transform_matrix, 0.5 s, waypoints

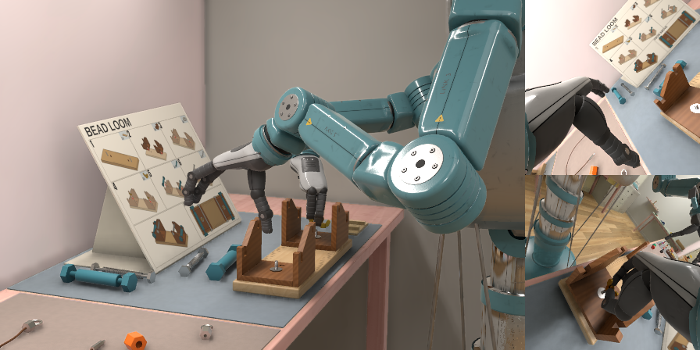R 399 -110 54, 0 0 -100, -42 91 0, 2, tips 18 34 106, 19 57 108, 7 44 63. L 431 240 153, 21 -4 -98, -96 17 -21, 96, tips 15 24 116, 21 -117 118, 4 -118 119. Base. Camera -91 1437 471, 36 -92 -19, -93 -36 0
right matrix: -0.909 -0.417 0.000 0.399 -0.417 0.909 -0.001 -0.110 0.000 -0.001 -1.000 0.054; gripper: 0.002; thumb: 0.018 0.034 0.106; index: 0.019 0.057 0.108; middle: 0.007 0.044 0.063
left matrix: -0.171 -0.964 0.206 0.431 -0.985 0.167 -0.036 0.240 0.000 -0.209 -0.978 0.153; gripper: 0.096; thumb: 0.015 0.024 0.116; index: 0.021 -0.117 0.118; middle: 0.004 -0.118 0.119
base: 0.000 0.000 0.000

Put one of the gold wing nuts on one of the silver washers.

right matrix: -0.909 -0.417 0.001 0.399 -0.417 0.909 -0.002 -0.110 0.000 -0.002 -1.000 0.042; gripper: 0.000; thumb: 0.018 0.037 0.104; index: 0.019 0.053 0.106; middle: 0.007 0.044 0.064
left index: 0.021 -0.117 0.117; middle: 0.004 -0.117 0.119
